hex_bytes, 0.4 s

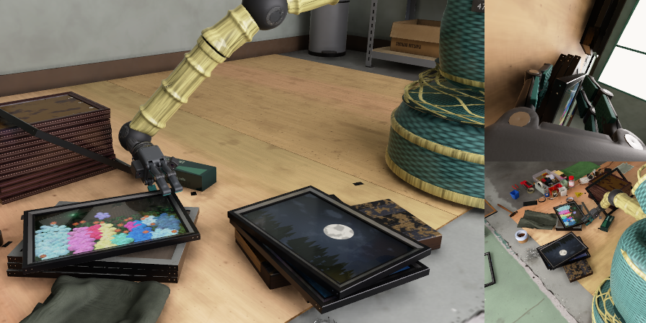R -177 536 1086, 48 40 -78, 20 -92 -34, 55. Camera 593, 0 38 93, 100 0 0

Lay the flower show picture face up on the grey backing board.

80477E6628B97FE7F2691
